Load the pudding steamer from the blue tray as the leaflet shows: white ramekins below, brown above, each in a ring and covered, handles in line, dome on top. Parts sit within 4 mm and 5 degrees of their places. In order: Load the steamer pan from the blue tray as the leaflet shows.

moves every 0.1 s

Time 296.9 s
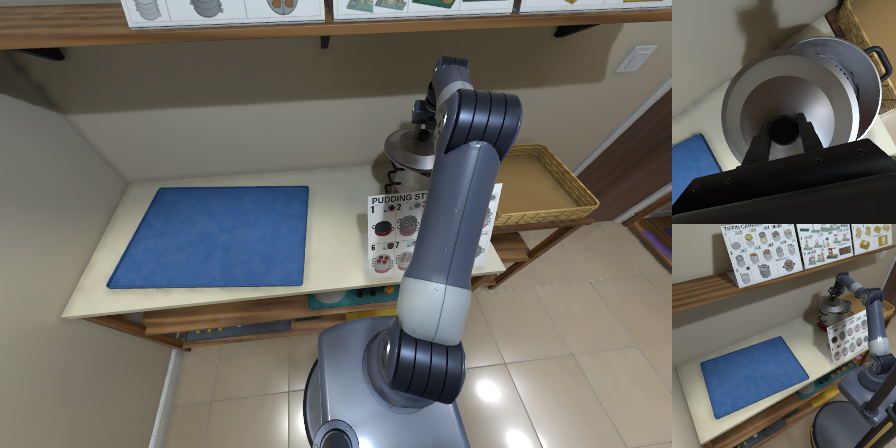C554 R573625429504596528599500485037e551553332 E494554

hold
hold
hold
R505499499
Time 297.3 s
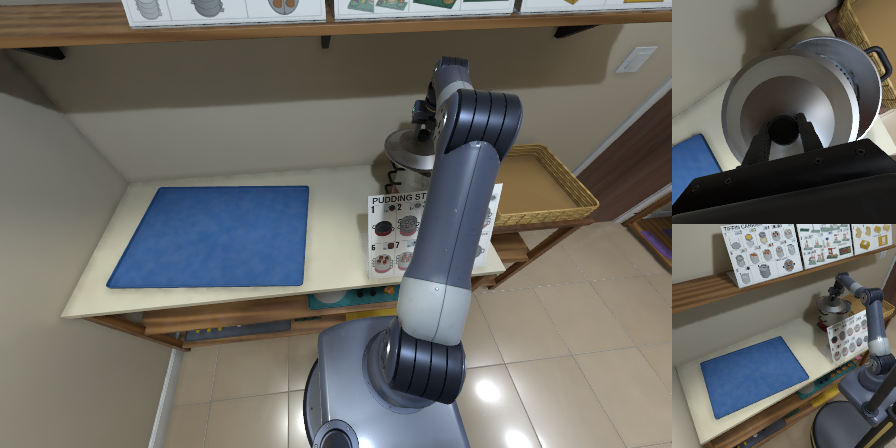C554 R573625429505596529599500485037e552553332 E494554

R510499500
R519500501
R527501502
R532503503501500500500
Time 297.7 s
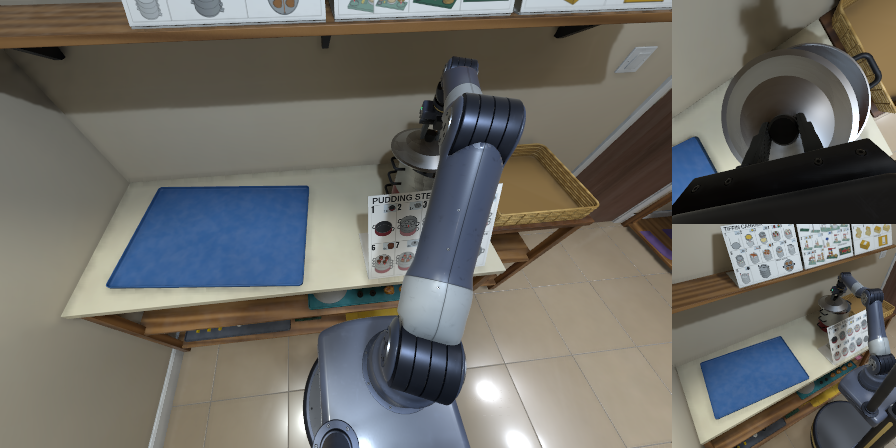C554 R581626430504596528599500485037e556556333 E494554

R533505503
R524511502
R512516501
R504515499
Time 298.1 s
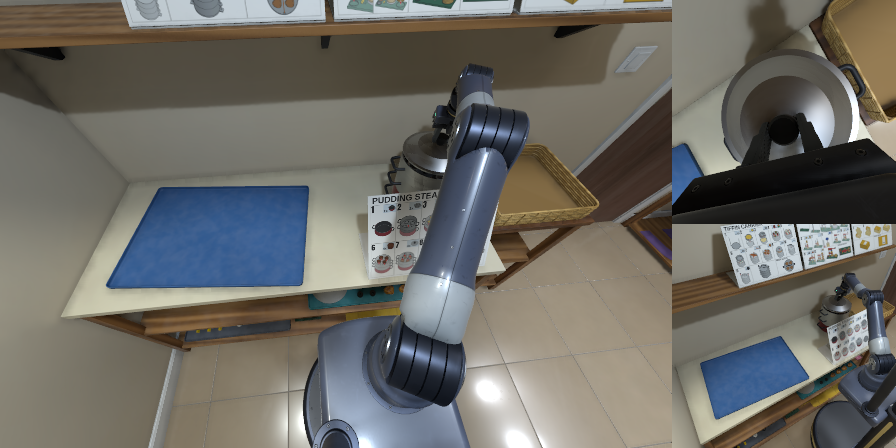C554 R591631432504596529599500485037e561561336 E494554

R501511498
R500505499
R499503499500500500523
hold
